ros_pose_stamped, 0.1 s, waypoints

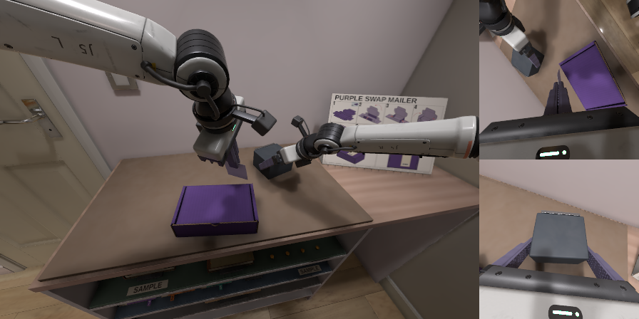R 667 -129 56, 60 30 -74, 44 -90 -1, 124. L 494 26 182, 45 -11 -89, -83 31 -46, 0. Base. Camera 158 3 435, 81 2 -59, 3 -100 0
right_pose: {position: {x: 0.6668, y: -0.1291, z: 0.0556}, orientation: {x: -0.908, y: -0.210, z: -0.353, w: 0.086}}
right_gripper: {position: 0.1236}
left_pose: {position: {x: 0.4941, y: 0.0263, z: 0.1815}, orientation: {x: -0.557, y: 0.796, z: -0.179, w: 0.155}}
left_gripper: {position: 0.0003}
base: {forward: 0.0000, left: 0.0000, turn_left: 0.000}

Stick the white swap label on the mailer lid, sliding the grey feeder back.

right_pose: {position: {x: 0.7301, y: -0.1282, z: 0.0624}, orientation: {x: -0.924, y: -0.073, z: -0.373, w: 0.029}}
right_gripper: {position: 0.1099}
left_pose: {position: {x: 0.4648, y: 0.0564, z: 0.1724}, orientation: {x: -0.690, y: 0.666, z: -0.193, w: 0.209}}
left_gripper: {position: 0.0000}
base: {forward: -0.0001, left: 0.0000, turn_left: 0.000}
